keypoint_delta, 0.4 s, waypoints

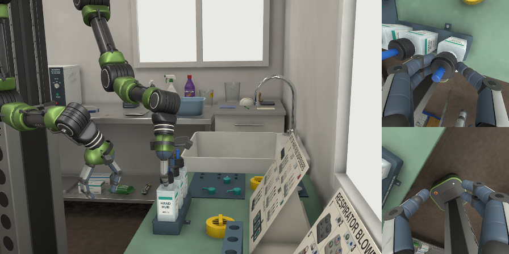R -273 430 1154, 0 100 0, -82 -1 -57, 56, tips 0 -37 145, 12 36 146, -12 36 147. L -84 414 1229, 1 96 29, -6 29 -96, 36, tips 0 27 145, 12 -26 147, -12 -27 147. Base. Camera 592, 0 20 98, 100 2 0

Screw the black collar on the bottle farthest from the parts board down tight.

R500500500504500503496500497t500500499i500500500m500500500 L487500503511496513534505477t500482494i500515496m500515496 B500500500
